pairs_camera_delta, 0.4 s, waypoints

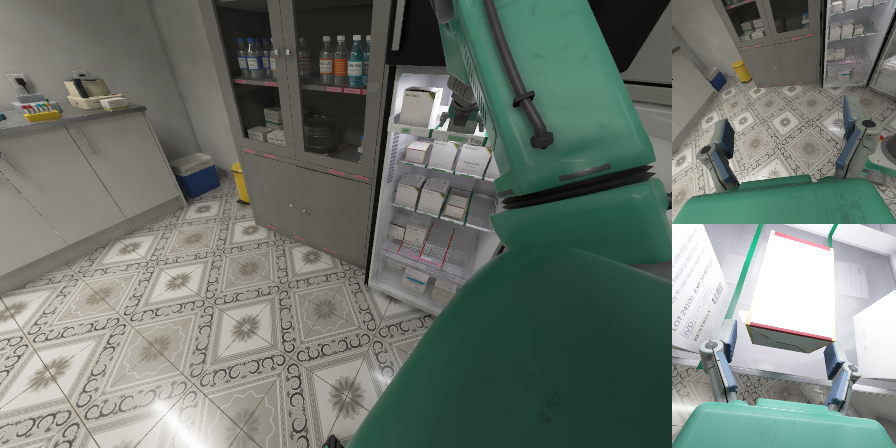R 389 -305 724, 39 9 91, 86 30 -40, 99. L -529 194 42, 25 -30 92, 96 18 -20, 116. Base. Head -46 37. Camera 477, 0 -80 -60

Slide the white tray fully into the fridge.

R: position x=-38 y=+30 z=-53 rotation rx=+9.9 ry=+3.9 rz=-4.5 grip=-40 | L: position x=-1 y=+2 z=-1 rotation rx=+0.1 ry=+0.0 rz=+0.0 | base forward=+0 left=+0 turn_left=+0.0
